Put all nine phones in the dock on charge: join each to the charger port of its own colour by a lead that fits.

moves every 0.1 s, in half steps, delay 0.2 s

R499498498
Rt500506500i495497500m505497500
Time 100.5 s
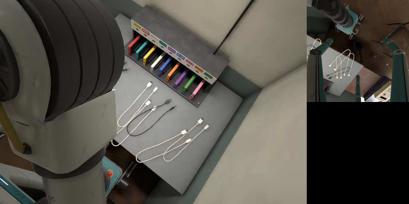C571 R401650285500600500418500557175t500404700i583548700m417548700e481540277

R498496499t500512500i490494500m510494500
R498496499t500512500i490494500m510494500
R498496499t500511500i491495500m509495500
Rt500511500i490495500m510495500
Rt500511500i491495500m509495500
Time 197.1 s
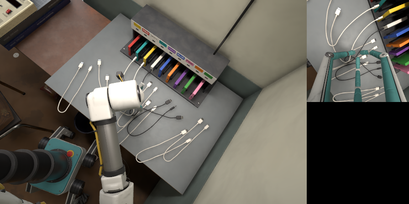C571 R493691323508593536600492498019t500484700i514508699m487508699e482651209

R368508555536488496500
R368510555536490496500
R368512555536490496500e405540480
R370514555536488496500
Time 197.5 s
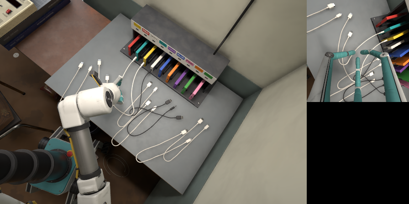C571 R472692333508584554599489502019t500484700i514508700m487508700e468660208

R370520555534488496500
R374524554530490497500
R387524548522494498500e411528503
R407522540
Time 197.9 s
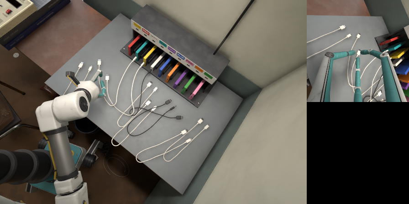C571 R455694342507574567599486505019t500484700i514508700m487508700e456664207

R436518529506498498500
R459514518
R479508508
R488504503
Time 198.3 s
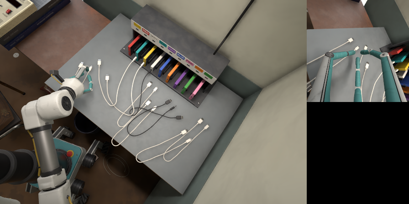C571 R441698349506569572599485506019t500484700i514508700m486508700e441669209

hold
hold
hold
hold
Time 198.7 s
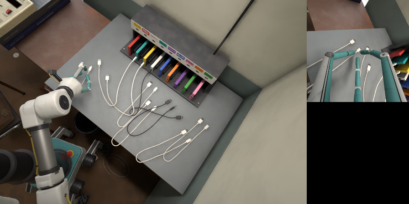C571 R439699350506569572599485506019t500484700i514508700m486508700e441670210

hold
R501502510t500505500i496498500m504498500
R505504524
R509510537500502500500t500501500i499499500m501499500
R512516547t500505499i493496498m507496498
R512526549t500501500i498499500m501500500
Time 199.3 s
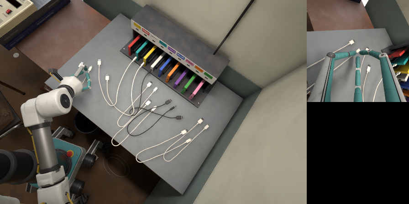C571 R440699353506569572599485506011t500488700i511506700m490506700e441670212

R509534543500502500500t500504499i496498499m505498499
R505536530t500499501i502501501m498501501
R503532518e503502512
R500524506e505498503
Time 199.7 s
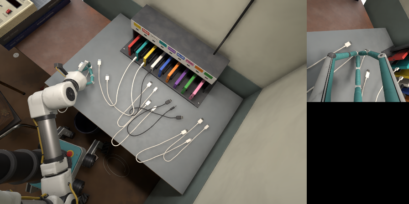C571 R442705360507569572599485505004t500491699i507504699m493504699e440672219

R499518502
R498510499
R498506499
Rt500499500
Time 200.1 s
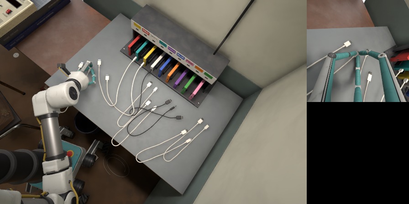C571 R443708361507569572599485505007t500490700i509505699m491505699e440672219

Rm499500500
Rt500499500
hold
Rt500496500i502502500m497501500
R498502499497500497500t500495500i503502500m496501500
R496500501496500493500t500495500i502501500m497501500
R492500502495500491500t500495501
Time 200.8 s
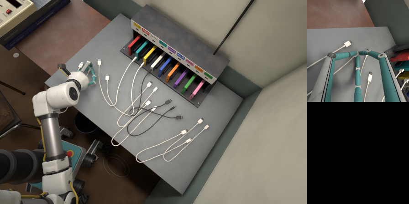C571 R443708361507568573599485505010t500489699i510506699m490506699e440672219

R488500501497500488500
R488502501497502484500m498501501
R488502501500502477500m498500501
R487502500503502474500t500501500
